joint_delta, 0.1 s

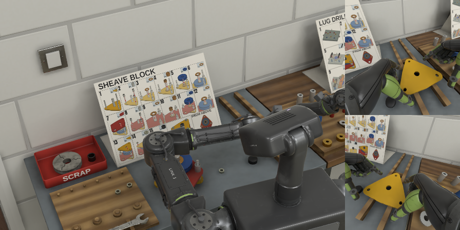R joints 86 76 -78 105 -73 53 -157, 479 -273 57, -11 51 -85, 98 20 0, 69, tips 15 -10 124, 16 104 124, 6 44 75, -10 40 66, -22 39 60. L joints 95 8 -88 103 51 -74 117, 465 -153 59, 5 -51 -86, -100 -10 0, 67, tips 15 10 124, 15 -99 126, 6 -43 74, -10 -40 66, -22 -39 59. Torso joints 305. Base. Camera -752 471 1178, 78 -19 -60, -28 -96 -5

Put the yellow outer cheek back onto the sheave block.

R492499497500497491497501t500500500i500500500m500500500r500500500l500500500 L493500495503491502504501t500500500i500496499m500500500r500500500l500500500 B500500500
